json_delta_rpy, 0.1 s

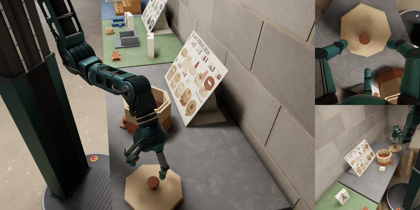R 490 -187 133, 0 0 -100, -80 61 0, 98, tips 0 -57 152, 48 28 151, -51 29 154. Base. Camera 668 -616 725, -27 74 -62, 94 34 -1

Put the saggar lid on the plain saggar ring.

{"arm": {"position": {"x": 1.5, "y": -3.4, "z": -10.3}, "rotation": {"roll": 0.1, "pitch": -0.2, "yaw": -0.3}}}
